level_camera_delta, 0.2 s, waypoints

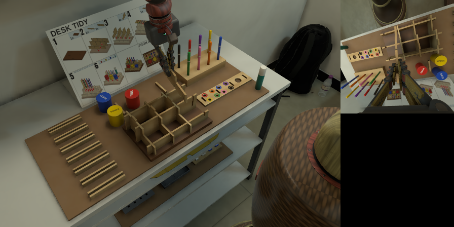R -11 620 773, 11 99 5, -89 12 -43, 5. Base. Camera 1604, -1 74 68, 100 1 0

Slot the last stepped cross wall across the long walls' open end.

R553503511502476497495 B500501500
